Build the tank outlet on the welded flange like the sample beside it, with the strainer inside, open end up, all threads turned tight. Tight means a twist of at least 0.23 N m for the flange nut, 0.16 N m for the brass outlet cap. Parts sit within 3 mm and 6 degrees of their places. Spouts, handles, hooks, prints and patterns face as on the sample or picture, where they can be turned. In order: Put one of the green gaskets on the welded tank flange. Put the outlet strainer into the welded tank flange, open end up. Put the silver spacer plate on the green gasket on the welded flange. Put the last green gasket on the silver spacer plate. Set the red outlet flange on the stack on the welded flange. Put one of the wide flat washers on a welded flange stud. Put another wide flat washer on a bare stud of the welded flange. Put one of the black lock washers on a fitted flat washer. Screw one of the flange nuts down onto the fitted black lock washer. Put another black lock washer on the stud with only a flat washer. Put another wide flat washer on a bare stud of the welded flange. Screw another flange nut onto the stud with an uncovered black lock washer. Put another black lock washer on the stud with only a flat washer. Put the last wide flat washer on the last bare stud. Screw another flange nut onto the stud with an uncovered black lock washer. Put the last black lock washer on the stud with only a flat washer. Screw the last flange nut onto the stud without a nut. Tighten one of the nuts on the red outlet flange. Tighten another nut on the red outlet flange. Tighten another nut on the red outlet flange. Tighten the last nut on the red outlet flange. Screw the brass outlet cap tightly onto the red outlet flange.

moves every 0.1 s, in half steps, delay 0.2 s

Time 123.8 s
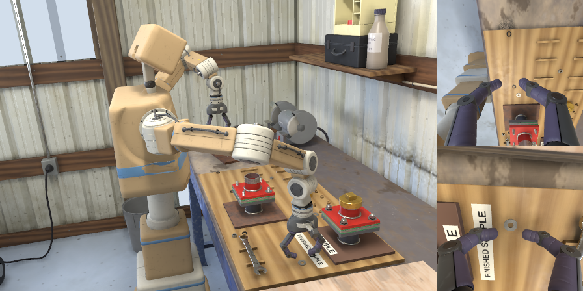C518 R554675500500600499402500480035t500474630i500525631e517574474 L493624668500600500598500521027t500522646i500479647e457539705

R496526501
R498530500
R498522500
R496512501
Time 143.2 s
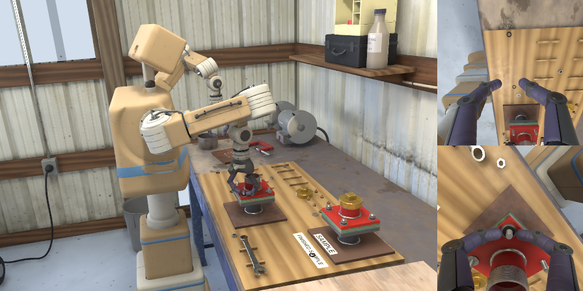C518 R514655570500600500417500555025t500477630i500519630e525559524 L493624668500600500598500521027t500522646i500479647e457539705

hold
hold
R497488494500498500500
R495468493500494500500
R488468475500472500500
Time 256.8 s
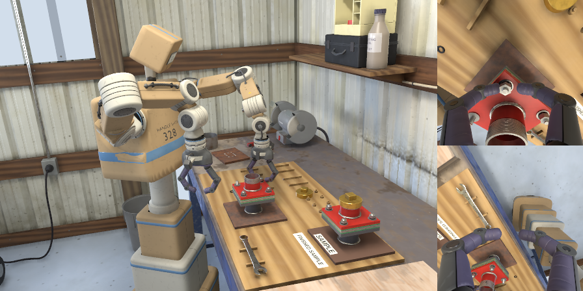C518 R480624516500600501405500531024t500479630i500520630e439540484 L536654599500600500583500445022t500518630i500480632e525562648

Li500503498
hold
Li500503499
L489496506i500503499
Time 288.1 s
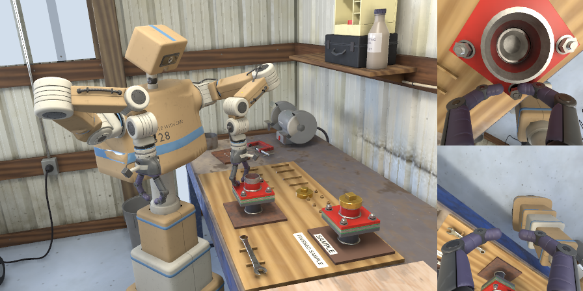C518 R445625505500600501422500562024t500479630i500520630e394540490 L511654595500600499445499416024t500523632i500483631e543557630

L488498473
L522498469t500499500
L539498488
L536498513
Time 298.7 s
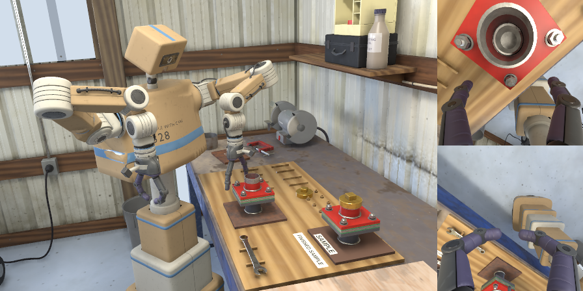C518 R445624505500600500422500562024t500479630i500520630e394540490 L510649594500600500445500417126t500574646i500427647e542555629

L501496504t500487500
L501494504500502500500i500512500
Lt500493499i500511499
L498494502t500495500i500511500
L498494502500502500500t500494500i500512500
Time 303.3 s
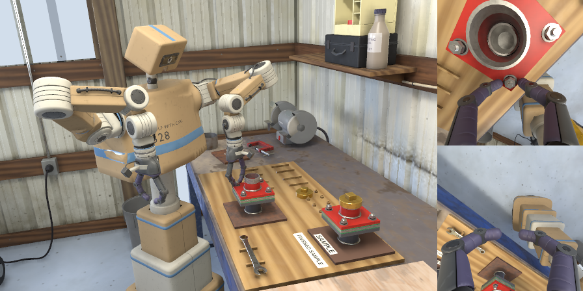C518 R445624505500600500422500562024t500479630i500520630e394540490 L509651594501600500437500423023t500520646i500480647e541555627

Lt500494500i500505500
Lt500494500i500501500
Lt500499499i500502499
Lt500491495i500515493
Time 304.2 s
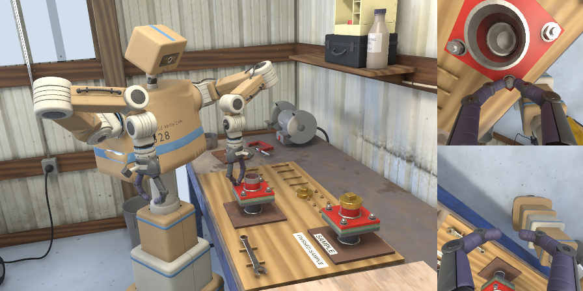C518 R445624505500600500422500562024t500479630i500520630e394540490 L509651593499600500433499426011t500513646i500486646e541555628

L498496502500526500500
L500496502500526500500
L500496502500520500500
L499496504500512500500
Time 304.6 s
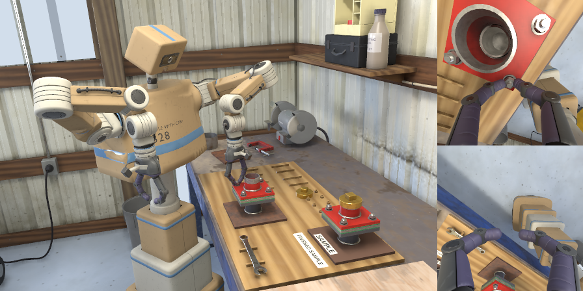C518 R445624505500600500422500562024t500479630i500520630e394540490 L509651593499600500421500439010t500513645i500486646e541555628

L499496504500510500500
L500496502498510500500
L500496502498510500500
L498496502500508498500
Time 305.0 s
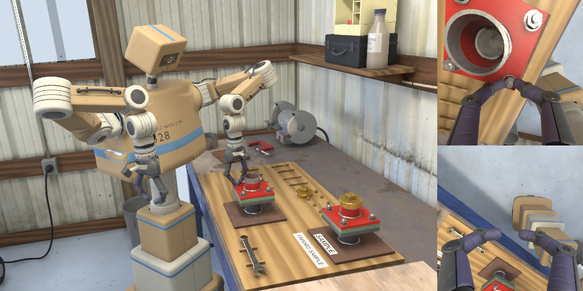C518 R445624505500600500422500562024t500479630i500520630e394540490 L509651593499600500415500447010t500513645i500486646e541555628

L498496502500508498500
L500496502500510500500
L500496502500510500500
L498496502500510500500
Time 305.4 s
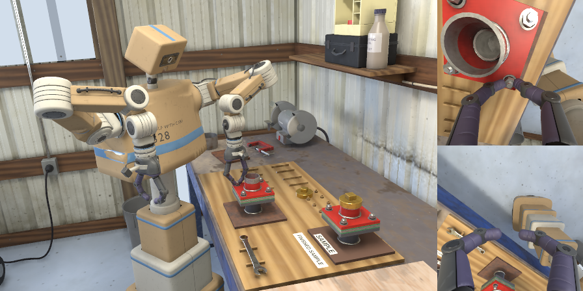C518 R445624505500600500422500562024t500479630i500520630e394540490 L509651593500600500412500452011t500513645i500486646e541554628

L498496502500510500500
L500496502500510500500
L500496502500510500500
L498496502500508500500
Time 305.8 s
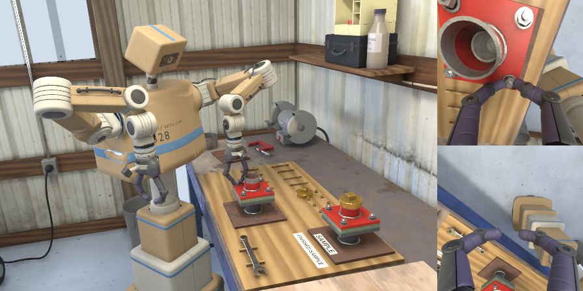C518 R445624505500600500422500562024t500479630i500520630e394540490 L509651593500600500409500458011t500513645i500486646e541554628

L498496502498508500500
L500496502498510500500
L500496502500510500500
L498496502500510500500
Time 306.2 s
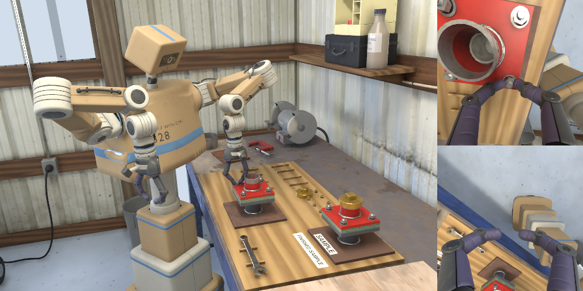C518 R445624505500600500422500562024t500479630i500520630e394540490 L509651593500600500407500464011t500513645i500486646e541554628

L498496502500516500500e498492500
L500496502500522500500
L500496502500516500500
hold
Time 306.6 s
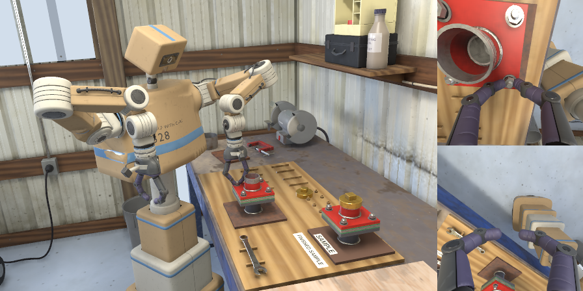C518 R445624505500600500422500562024t500479630i500520630e394540490 L509651594500600500404500473011t500513646i500486646e541553628

hold
Lt500482491i500526487
Lt500494498i500509497
Lt500501500i500499500
Lt500503500i500497500
Lt500504500i500496500
L499498504
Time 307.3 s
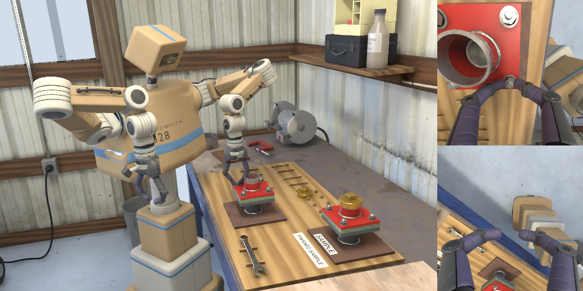C518 R445624505500600500422500562024t500479630i500520630e394540490 L509651593500600500403500477015t500515646i500484646e541553628

hold
Lt500503500
Li500499500
hold
L498498502500494500500
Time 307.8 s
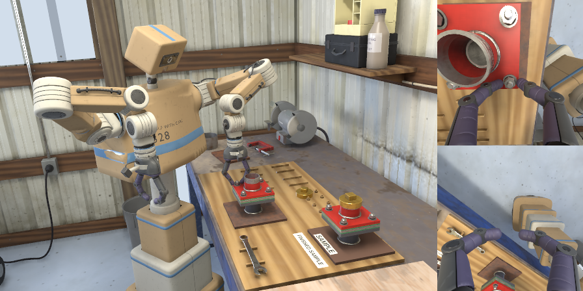C518 R445624505500600500422500562024t500479630i500520630e394540490 L509651593500600500403500478022t500520646i500481646e541553628

L498498502500466500500i500499500
L499498504500436500500
L501498504500420500500
L501498504500416500500
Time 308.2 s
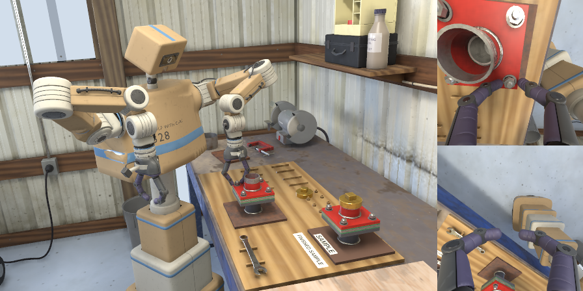C518 R445624505500600500422500562024t500479630i500520630e394540490 L509651593499600500411500455024t500521646i500480646e541554628

L501498504500416500500
L498498502500416498500e502500500
L498498502500416498500
L501498504500422500500
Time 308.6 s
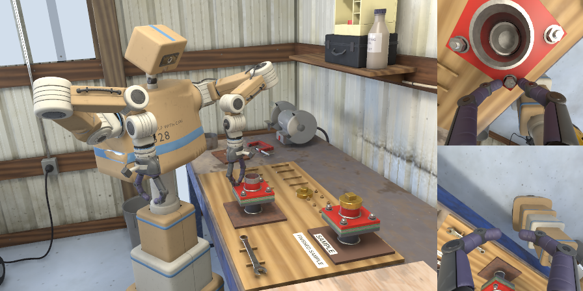C518 R445624505500600500422500562024t500479630i500520630e394540490 L509651594500600500453500412024t500521646i500480646e542555628

L501498504500450500500
hold
L498498502500498500500
hold
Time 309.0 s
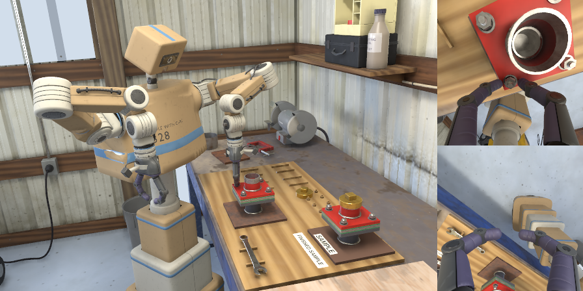C518 R445624505500600500422500562024t500479630i500520630e394540490 L509651594500600500489500401024t500521646i500480646e542556628

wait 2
Lt500495500i500504500
L498496502498500500500
Lt500495500i500504500
Lt500495500i500504500
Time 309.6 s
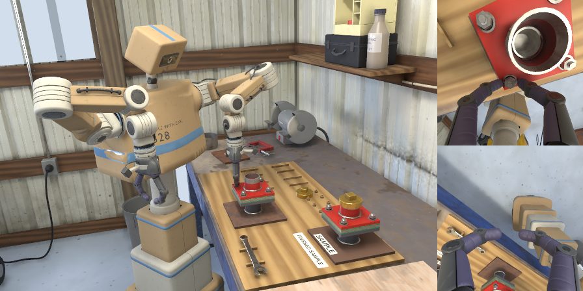C518 R445624505500600500422500562024t500479630i500520630e394540490 L509651594500600500489500401019t500517646i500482646e542556628

Lt500495500i500504500
Lt500500499i500504500
Lt500491496i500512495
L499498504500508498500t500482491i500525487
L499498504500516500500t500475487i500534480
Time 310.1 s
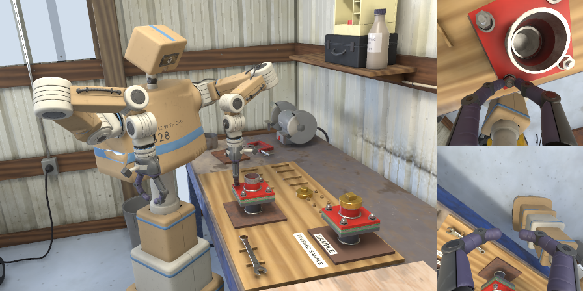C518 R445624505500600500422500562024t500479630i500520630e394540490 L509650594500600500489499401013t500515646i500485647e542556628

L501498504500518500500i500532481
L501498504500518500500i500532482
L499498504500520500500
L499498504500520500500
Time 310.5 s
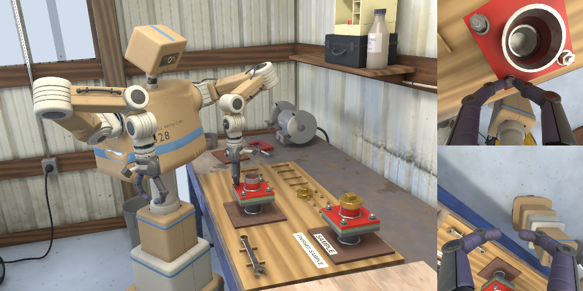C518 R445624505500600500422500562024t500479630i500520630e394540490 L509651593500600500477500403011t500513645i500486646e542556628

L501496504500520500500
L501496504500518500500
L499498504500512500500
hold
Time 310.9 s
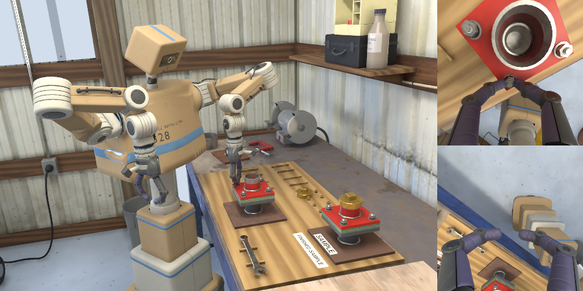C518 R445624505500600500422500562024t500479630i500520630e394540490 L509651594500600500464500407011t500513645i500486646e542556628

hold
L501496504500508500500
L499498504500514500500
L499498504498516500500
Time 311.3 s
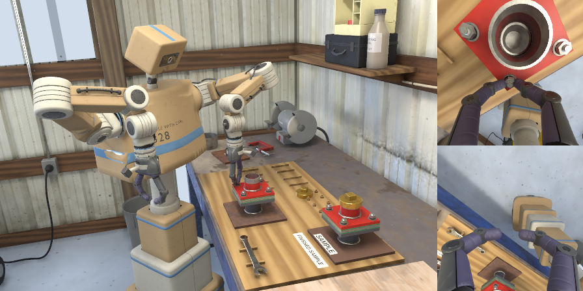C518 R445624505500600500422500562024t500479630i500520630e394540490 L509651594500600500461500408011t500513645i500486646e542556628

L499496504498516500500
L501498504500512500500
hold
hold
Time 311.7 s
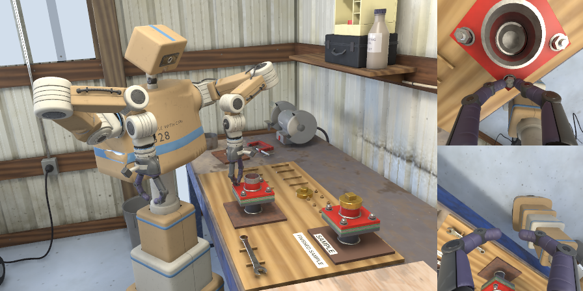C518 R445624505500600500422500562024t500479630i500520630e394540490 L509651594500600499452499412011t500514645i500486646e542556628

L499496504500508500500
L499496504500516500500
L499498504500520500500
L499498504500518498500
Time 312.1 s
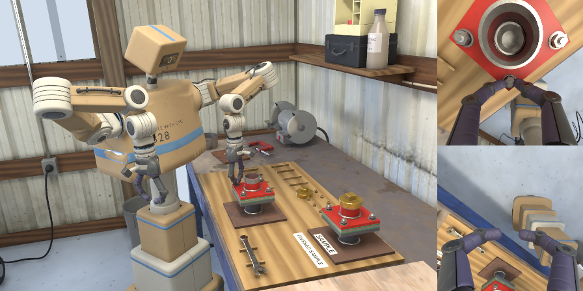C518 R445624505500600500422500562024t500479630i500520630e394540490 L509651594499600500448500415011t500514646i500486646e542556628

L501498504500512498500
hold
hold
hold
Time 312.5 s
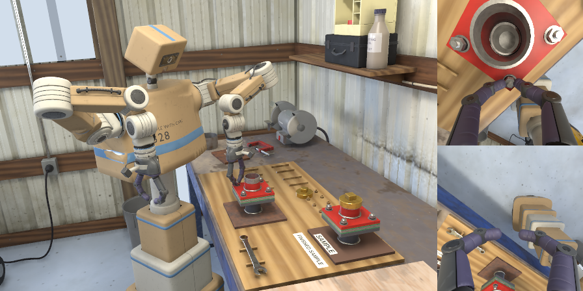C518 R444624505500600500422500562024t500479630i500520630e394540490 L509651594500600500441500419011t500514645i500486646e542556628

hold
hold
L501496504498508500500
L501496504498516500500e498494502
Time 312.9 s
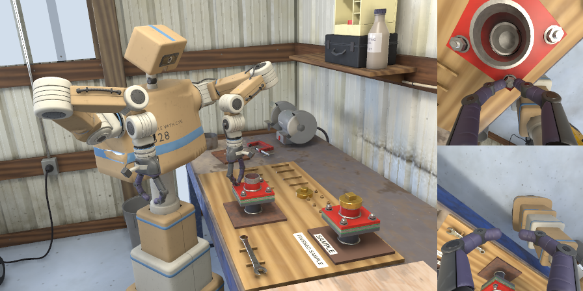C518 R445624505500600500422500562024t500479630i500520630e394540490 L509651594500600500441500419011t500513645i500486646e542556628

L501498504500520500500
L499498504500518500500
L499498504500512500500
hold
